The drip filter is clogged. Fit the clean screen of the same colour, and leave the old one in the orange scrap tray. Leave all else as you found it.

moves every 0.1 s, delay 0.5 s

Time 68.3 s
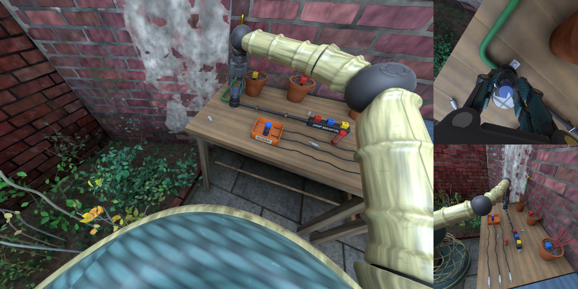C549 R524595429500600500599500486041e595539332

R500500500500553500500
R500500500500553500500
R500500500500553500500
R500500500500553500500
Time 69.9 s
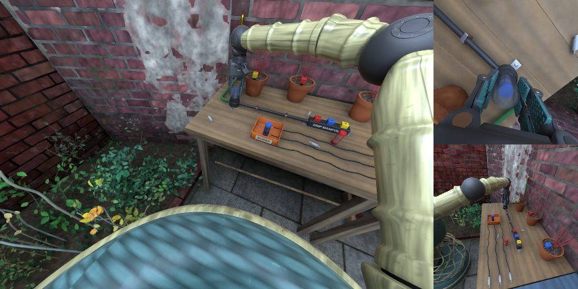C549 R524595429500600500401500516041e586518327

R500500499500556500500
R500500500500556500500
R500500500500556500500
R500500500500551499500e479486495
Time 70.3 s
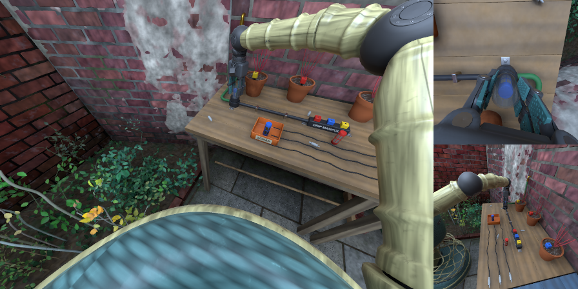C549 R524596430500600500443500582041e580512326

R500500500500531499500
hold
hold
R500500500500496500515
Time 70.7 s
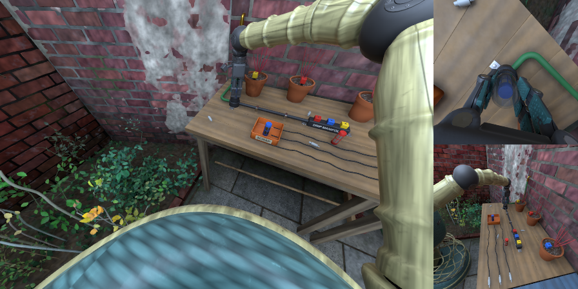C549 R524596430499600500522500597041e574507324

R499500500500476500500e522517506
R500500500500455499500
R502501501500446500500
R499499499500444500500
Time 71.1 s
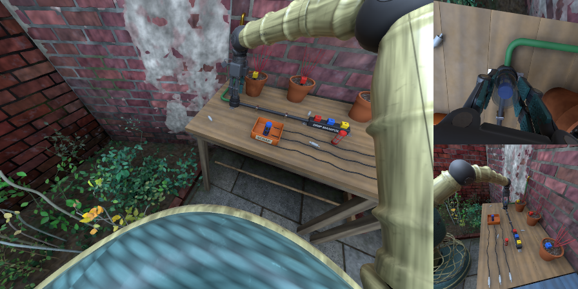C549 R524596429500600500557500582041e570504323

R499499499500445500500
R500500500500446500500
R500501500500446500500
R499500500500446500500
